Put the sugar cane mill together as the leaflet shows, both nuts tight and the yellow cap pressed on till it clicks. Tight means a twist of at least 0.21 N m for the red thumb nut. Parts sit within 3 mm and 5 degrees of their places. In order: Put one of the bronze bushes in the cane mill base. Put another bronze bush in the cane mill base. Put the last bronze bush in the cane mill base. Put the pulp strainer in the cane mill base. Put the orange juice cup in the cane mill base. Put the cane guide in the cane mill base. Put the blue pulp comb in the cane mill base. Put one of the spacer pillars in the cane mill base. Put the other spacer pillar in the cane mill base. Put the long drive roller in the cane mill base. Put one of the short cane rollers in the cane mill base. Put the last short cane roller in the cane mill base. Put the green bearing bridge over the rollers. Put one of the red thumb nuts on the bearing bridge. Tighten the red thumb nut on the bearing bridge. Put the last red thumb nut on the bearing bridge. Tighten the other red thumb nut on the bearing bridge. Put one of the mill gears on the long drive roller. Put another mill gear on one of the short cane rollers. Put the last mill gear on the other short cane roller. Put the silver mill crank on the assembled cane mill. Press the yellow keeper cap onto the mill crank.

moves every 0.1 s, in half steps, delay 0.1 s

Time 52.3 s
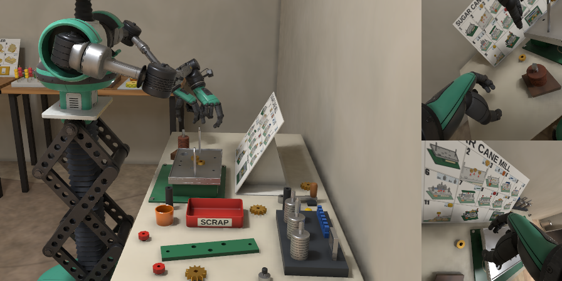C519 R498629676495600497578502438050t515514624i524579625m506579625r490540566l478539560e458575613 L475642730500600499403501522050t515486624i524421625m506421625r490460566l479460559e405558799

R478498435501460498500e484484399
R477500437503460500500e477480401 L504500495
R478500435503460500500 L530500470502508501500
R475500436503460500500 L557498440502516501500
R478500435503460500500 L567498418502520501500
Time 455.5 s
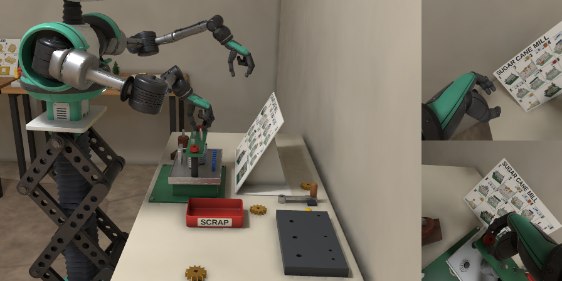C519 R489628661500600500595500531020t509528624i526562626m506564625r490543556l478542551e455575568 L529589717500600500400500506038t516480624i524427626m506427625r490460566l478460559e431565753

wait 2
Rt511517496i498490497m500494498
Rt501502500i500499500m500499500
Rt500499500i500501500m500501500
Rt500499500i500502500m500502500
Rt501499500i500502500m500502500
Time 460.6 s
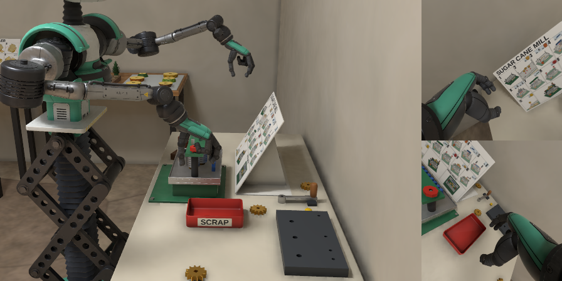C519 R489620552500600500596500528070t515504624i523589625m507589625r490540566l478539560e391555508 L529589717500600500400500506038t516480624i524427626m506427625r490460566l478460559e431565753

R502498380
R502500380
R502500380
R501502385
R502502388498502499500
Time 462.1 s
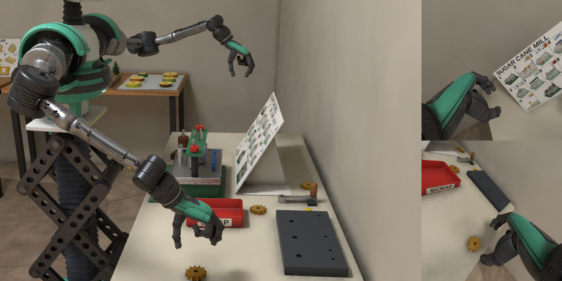C519 R489651494500600500596500527070t515504624i523589625m507589625r490540566l478539560e399561510 L529589717500600500400500506038t516480624i524427626m506427625r490460566l478460559e431565753

R500552500
R500524500
hold
R499502502
hold
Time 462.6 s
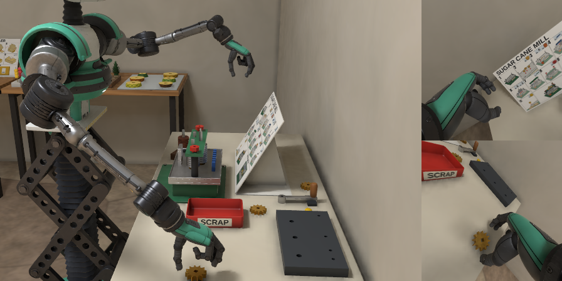C519 R489663494499600500596500527070t515504624i523589625m507589625r490540566l478539560e404567512 L529589717500600500400500506038t516480624i524427626m506427625r490460566l478460559e431565753

hold
hold
R498512506500498500500t500502500i500499500m500499500
R495526512500496497500t501508500i500496500m500496499r500500499l501501499
R495536512t500502500i500499500m500499500r499500500l501500500
R496534505t500508500i500495500m500496500r500500499l500500499
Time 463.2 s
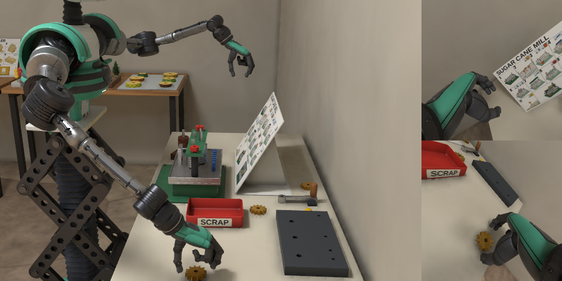C519 R488667495500600500596500528064t515508624i523587625m507587625r490540566l479539559e404568512 L529589717500600500400500506038t516480624i524427626m506427625r490460566l478460559e431565753

R499522502t500498500i500499500m500500501r500500501l500500501
R500508500
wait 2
Rt500497500
hold
Rt500502500i500497500m500497500
Rt500505500i500495500m500495500
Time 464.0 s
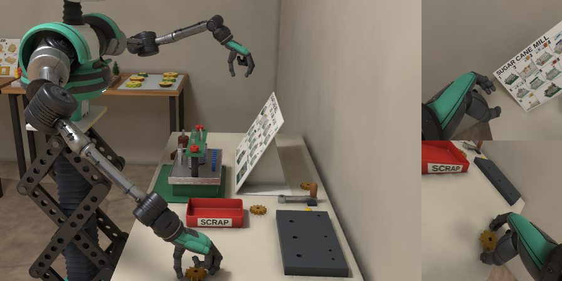C519 R488670496501600500596500528063t515507624i523586625m507586626r490540567l479539560e405571513 L529589717500600500400500506038t516480624i524427626m506427625r490460566l478460559e431565753

Ri500495500m500495500
Rt500505500i500495500m500494499
Rt500505500i500495500m500494499
R500500500500500500500i500495500m500494500
Rt500505500i500495500m500495500
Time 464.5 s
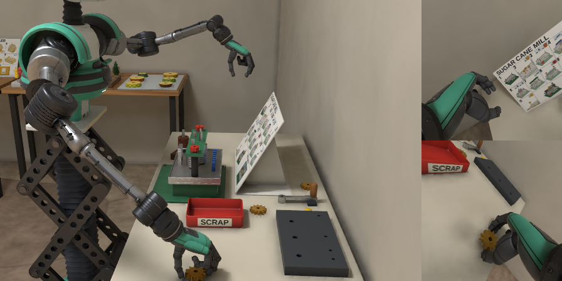C519 R488670496500600500596500528051t515512624i523578625m507578625r490540567l479539560e405571513 L529589717500600500400500506038t516480624i524427626m506427625r490460566l478460559e431565753

Rt500504500i500495500m500495500
Rt499500500i501500500m500495500
Rt500499500i500501500m500495500
Rt500505500i500498500m500499500r500500499l500500499
Rt501513498i499494499m499497498r500500497l500500498
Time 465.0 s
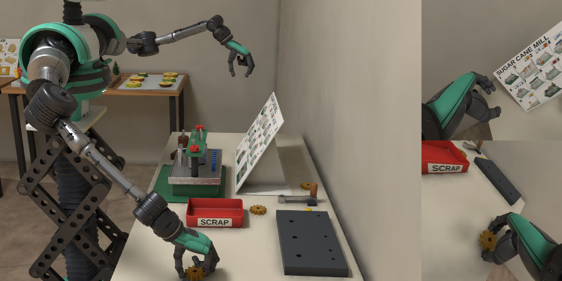C519 R488670496500600500596500528047t515512624i524576625m507572626r490540567l479539560e405571513 L529589717500600500400500506038t516480624i524427626m506427625r490460566l478460559e431565753

Rt501520497i499491498m499494497l501500497
Rr500500497
R502500501t501516498i500490499m500491498r500500497l501501497
Rr500500497
Rr500500497l500500498
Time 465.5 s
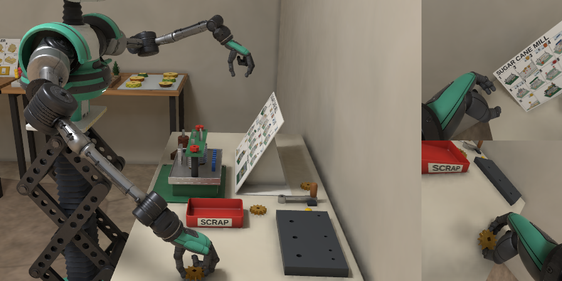C519 R488670496500600500596500528038t515518624i523572625m506571625r490540562l479540556e405571513 L529589717500600500400500506038t516480624i524427626m506427625r490460566l478460559e431565753

Rt501514498i500493499m499494499r500500497l500500498
Rt501512498i500495499m499495499l500500498
Rr500501497l500501498
Rl500501498e494510501
Rt502514498i499494499m500494498l500501498e492516501
Rt502512498i499495499m500495498r500501498e487520503
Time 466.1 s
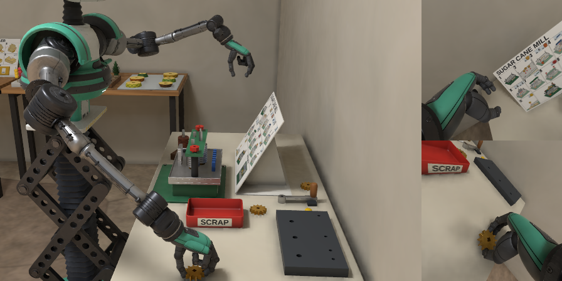C519 R488670496500600500596500528039t515517624i524572625m506570625r490541558l478541552e405572513 L529589717500600500400500506038t516480624i524427626m506427625r490460566l478460559e431565753

Rt502514498i499494499m500494498l500501499e487520503
Rt501512498i500495499m499495499r499501499e487522503
Rr499502499e486524504
Rt501513498i500494499e486524504
Rt502515498i500493499m500493498e486526507
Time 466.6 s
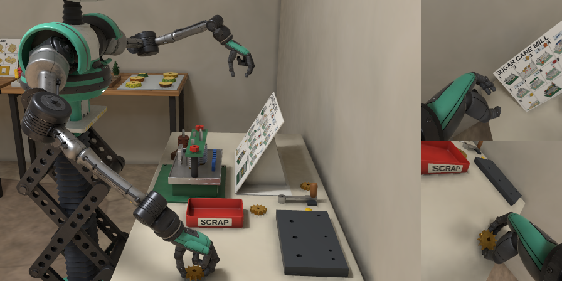C519 R488670496500600500596500528038t515518624i523572625m506570625r490543556l478542551e402576514 L529589717500600500400500506038t516480624i524427626m506427625r490460566l478460559e431565753

Rt501511498i500494499m500494498e489530507
Rt501513498e487530510
Rt501511498e488532511
Rt501513498e489534514
Rt501512499i500495499e489536517
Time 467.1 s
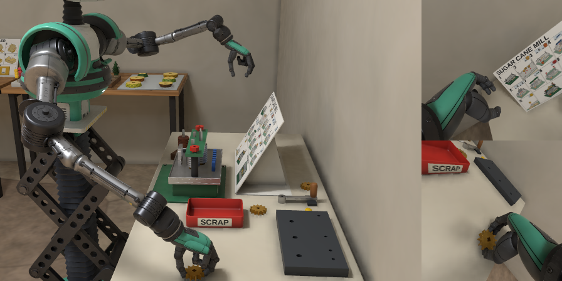C519 R488670496500600500596500528038t515517624i523572625m507570625r490543556l478542551e398583516 L529589717500600500400500506038t516480624i524427626m506427625r490460566l478460559e431565753

Re492540519
Rt501513498i500494499e494542523
Rt501515497i500493498m499493498e497544526
Rt501517496i499492498e499544530
Rt501517497m499492498e502544533
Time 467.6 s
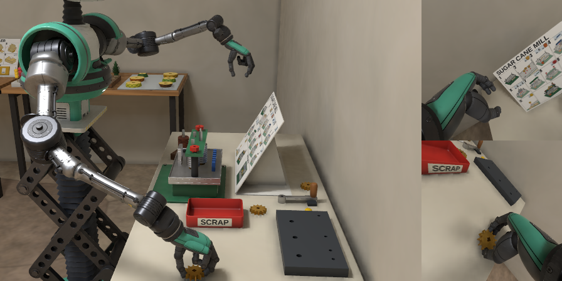C519 R488670496500600500596500528038t515518624i524572625m507570625r490543556l478542551e396593521 L529589717500600500400500506038t516480624i524427626m506427625r490460566l478460559e431565753

R500500500e506544536
Rt501514498i500493499m500493498e512544539
Rt501515498e515540541
R500502500t501513498
Rt501515497i500492498e507512514
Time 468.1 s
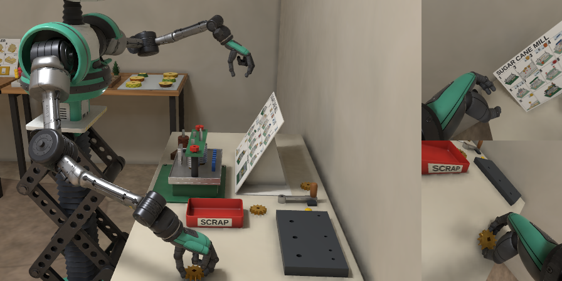C519 R488670496501600500596499528038t515518624i523572625m507570625r490543556l478542551e398604530 L529589717500600500400500506038t516480624i524427626m506427625r490460566l478460559e431565753

Rt501516497m499492497
hold
hold
R499472502500498500500
R499438502
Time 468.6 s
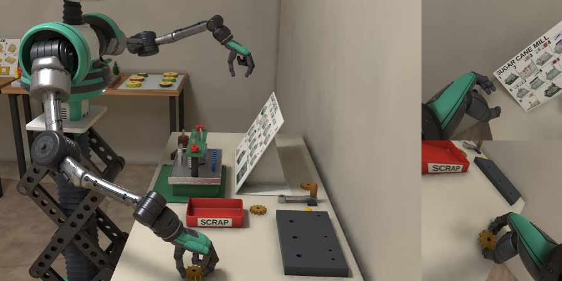C519 R488670496500600500596500528038t515518624i523572625m507570625r490543556l478542551e399605532 L529589717500600500400500506038t516480624i524427626m506427625r490460566l478460559e431565753

R500400500
R501386506
R501390521
R500406541502502501500
R500430567
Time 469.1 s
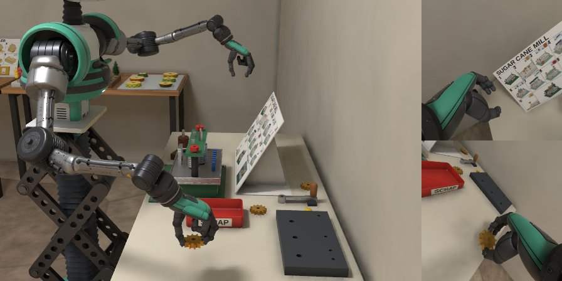C519 R488647498501600499596500528038t515518624i523571625m507570625r490543556l478542551e393601527 L529589717500600500400500506038t516480624i524427626m506427625r490460566l478460559e431565753

R502448589502504501500
R501464609500504500500
R500468617500506500500
R501472619
R501472619503506500500e497522523
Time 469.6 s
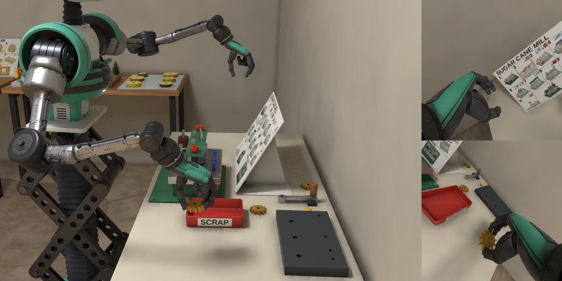C519 R489636522500600499597500524038t515518624i523571625m507570625r490543556l478542551e386603528 L529589717500600500400500506038t516480624i524427626m506427625r490460566l478460559e431565753

R499474618e504524524
R501472619502506501500
R501474619500506500500
R502470618500506500500
R501472619500504500500
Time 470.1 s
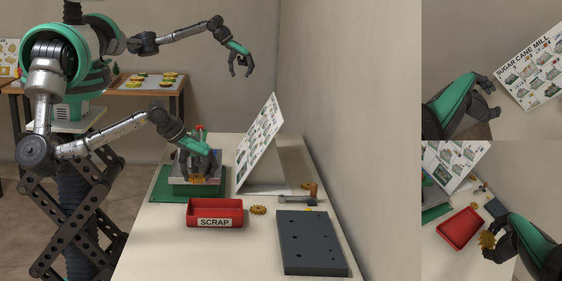C519 R489629552501600499598499519038t515518624i523571625m507570625r490543556l478542551e387608534 L529589717500600500400500506038t516480624i524427626m506427625r490460566l478460559e431565753

R501472619502504501500
R501472619503504500500e548522539
R502472618503506500500e553524549
R501472619501506498500
R499472618500506500500
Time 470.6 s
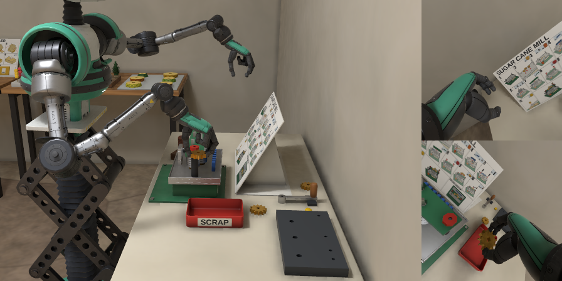C519 R490622581501600500599499515038t515518624i523571625m507570625r490543556l478542551e398613542 L529589717500600500400500506038t516480624i524427626m506427625r490460566l478460559e431565753

R499472618500504500500
R501472619500504500500
R501472619500504500500
R501472619500506500500
R501472619500506500500
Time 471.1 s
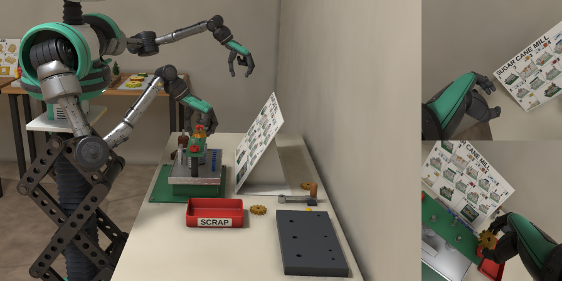C519 R490616611501600500599499510038t515518624i523571625m507570625r490543556l478542551e414616557 L529589717500600500400500506038t516480624i524427626m506427625r490460566l478460559e431565753

R500476614e565478563
R500496582501504498500e549474525
R500518544e526480493
R500524516e507494488
R501516506502500501500
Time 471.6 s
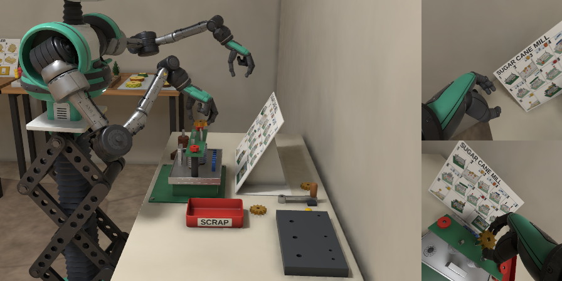C519 R491615632502600499600498506038t515518624i523571625m507570625r490543556l478542551e427612569 L529589717500600500400500506038t516480624i524427626m506427625r490460566l478460559e431565753

hold
hold
hold
hold
hold
hold
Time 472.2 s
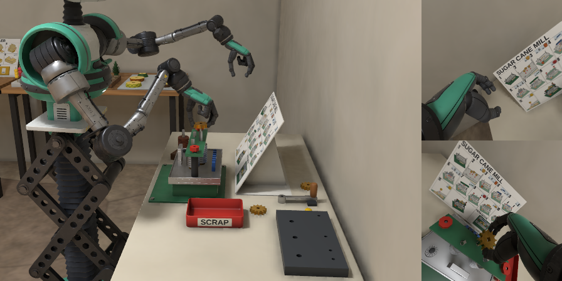C519 R491616633501600500600499507038t515518624i523571625m507570625r490543556l478542551e428612568 L529589717500600500400500506038t516480624i524427626m506427625r490460566l478460559e431565753

hold
hold
R498502499
R498506499
R498508499
R498508499
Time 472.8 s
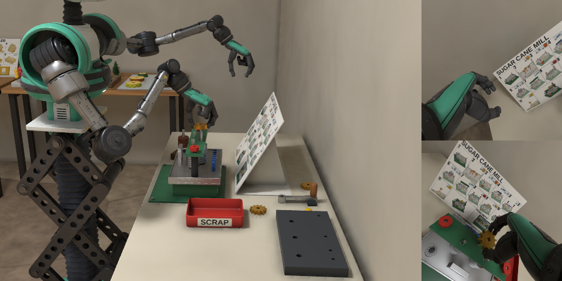C519 R491617632501600500600499507038t515518624i523571625m507570625r490543556l478542551e427612568 L529589717500600500400500506038t516480624i524427626m506427625r490460566l478460559e431565753

R498508499
R500510500
hold
hold
hold
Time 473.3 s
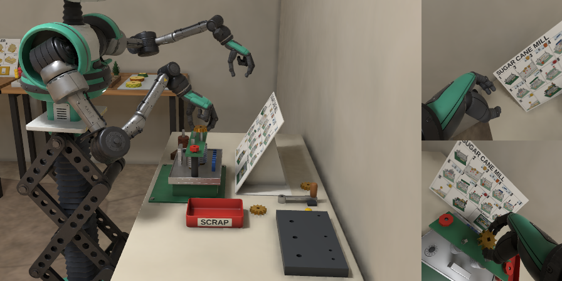C519 R491619632501600500600499507038t515518624i523571625m507570625r490543556l478542551e426613567 L529589717500600500400500506038t516480624i524427626m506427625r490460566l478460559e431565753

R499502502
R499506502500502503500
R500506500
R500504500
hold
R499502502
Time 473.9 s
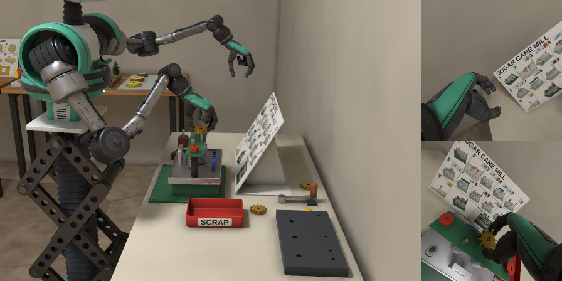C519 R491621632500600500600500506038t515518624i523571625m507570625r490543556l478542551e426613568 L529589717500600500400500506038t516480624i524427626m506427625r490460566l478460559e431565753

hold
R498500499
hold
R500500497
R500504500
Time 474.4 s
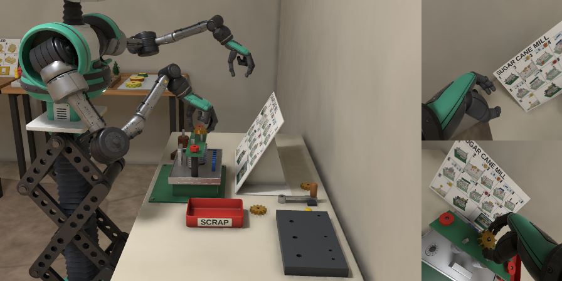C519 R491621632500600500600500506038t515518624i523571625m507570625r490543556l478542551e425613568 L529589717500600500400500506038t516480624i524427626m506427625r490460566l478460559e431565753

R500508500
hold
R500502500
hold
hold
R499508502500498500500
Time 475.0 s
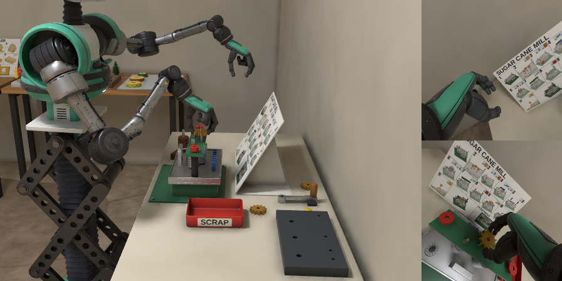C519 R491622632500600500600500506038t515518624i523571625m507570625r490543556l478542551e425614567 L529589717500600500400500506038t516480624i524427626m506427625r490460566l478460559e431565753

R499518502
R498526499500496500500
R498524499
R500520500
R500516500
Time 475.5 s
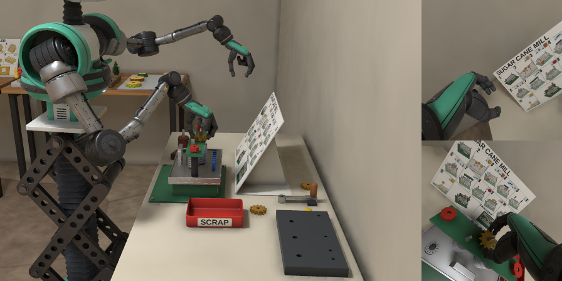C519 R491627632500600500600500508038t515518624i523571625m507570625r490543556l478542551e423615566 L529589717500600500400500506038t516480624i524427626m506427625r490460566l478460559e431565753

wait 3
R500504500t500513498i500495500m499494499
Rt500504500i500498500m500498500
Rt500499500i500501500m500501500
Rt500499500m500501500
Rt500498500i500502500m500502500
Rt500498500i500503500m500502500
Rt500494500i500507500m500508500r500499501l500499501
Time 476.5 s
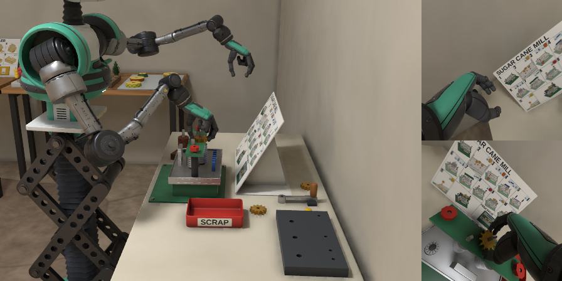C519 R491629633500600500600500508042t515516624i523573625m507572625r490543556l478542551e422615566 L529589717500600500400500506038t516480624i524427626m506427625r490460566l478460559e431565753

Rt500491500i500510500m500511500r500499502l500500503
Rt501490500i500507500r500498506l500499504
Rt501491500r500499504l501498506
Rr500499507
Rr500499505l501499502
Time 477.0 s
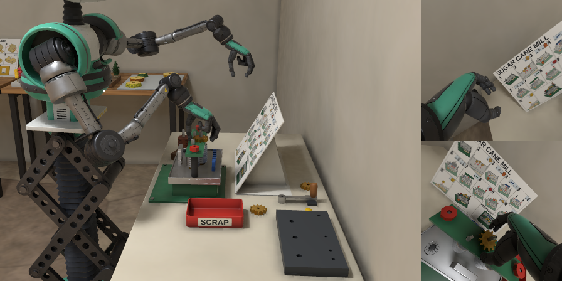C519 R491629633500600500600500508061t515507624i523583625m507583625r490541561l478540556e422615566 L529589717500600500400500506038t516480624i524427626m506427625r490460566l478460559e431565753

Rl500500502
Rt500501500r500500502
hold
Rt500502500l501500501
R498498499t499503500
R500490500
R500478500t499503500
